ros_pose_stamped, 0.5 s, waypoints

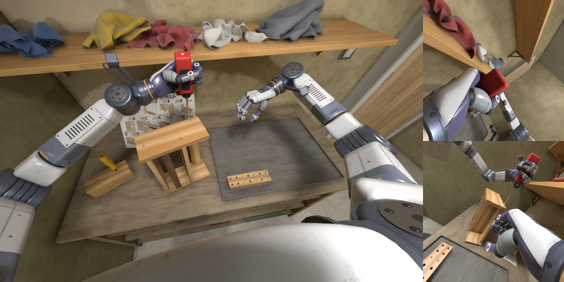R 518 -265 312, -20 39 -90, 2 92 39, 30, tips 15 24 124, 21 69 125, 4 69 126, -12 70 122, -28 72 109. L 527 -84 520, -41 -91 9, -91 40 -11, 0, tips 20 -41 118, 21 -54 120, 6 -43 118, -11 -42 111, -27 -60 110. Base. Head -14 52. Camera 119 -18 736, 60 -15 -79, -24 -97 0
right_pose: {position: {x: 0.5180, y: -0.2654, z: 0.3119}, orientation: {x: 0.011, y: -0.975, z: -0.201, w: 0.098}}
right_gripper: {position: 0.0304}
right_thumb: {thumb_x: 0.0149, thumb_y: 0.0239, thumb_z: 0.1239}
right_index: {index_x: 0.0207, index_y: 0.0692, index_z: 0.1255}
right_middle: {middle_x: 0.0041, middle_y: 0.0694, middle_z: 0.1256}
right_ring: {ring_x: -0.0125, ring_y: 0.0695, ring_z: 0.1216}
right_little: {little_x: -0.0276, little_y: 0.0718, little_z: 0.1090}
left_pose: {position: {x: 0.5275, y: -0.0840, z: 0.5199}, orientation: {x: 0.337, y: -0.587, z: 0.433, w: 0.596}}
left_gripper: {position: 0.0000}
left_thumb: {thumb_x: 0.0204, thumb_y: -0.0409, thumb_z: 0.1185}
left_index: {index_x: 0.0208, index_y: -0.0537, index_z: 0.1202}
left_middle: {middle_x: 0.0058, middle_y: -0.0429, middle_z: 0.1181}
left_ring: {ring_x: -0.0113, ring_y: -0.0417, ring_z: 0.1106}
left_little: {little_x: -0.0275, little_y: -0.0605, little_z: 0.1097}
base: {forward: 0.0000, left: 0.0000, turn_left: 0.000}
head: {pan: -0.243, tilt: 0.908}

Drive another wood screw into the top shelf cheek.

right_pose: {position: {x: 0.5207, y: -0.2652, z: 0.3107}, orientation: {x: 0.010, y: -0.975, z: -0.202, w: 0.095}}
right_gripper: {position: 0.0309}
right_thumb: {thumb_x: 0.0150, thumb_y: 0.0240, thumb_z: 0.1239}
right_middle: {middle_x: 0.0043, middle_y: 0.0699, middle_z: 0.1257}
right_ring: {ring_x: -0.0125, ring_y: 0.0694, ring_z: 0.1216}
right_little: {little_x: -0.0272, little_y: 0.0721, little_z: 0.1087}
left_pose: {position: {x: 0.5308, y: -0.0838, z: 0.5073}, orientation: {x: 0.338, y: -0.575, z: 0.432, w: 0.607}}
left_thumb: {thumb_x: 0.0202, thumb_y: -0.0790, thumb_z: 0.0938}
left_index: {index_x: 0.0200, index_y: -0.0340, index_z: 0.1119}
left_middle: {middle_x: 0.0046, middle_y: -0.0403, middle_z: 0.1160}
left_ring: {ring_x: -0.0112, ring_y: -0.0405, ring_z: 0.1098}
left_little: {little_x: -0.0226, little_y: -0.0566, little_z: 0.1088}
base: {forward: 0.0001, left: 0.0001, turn_left: -0.001}
head: {pan: -0.241, tilt: 0.908}
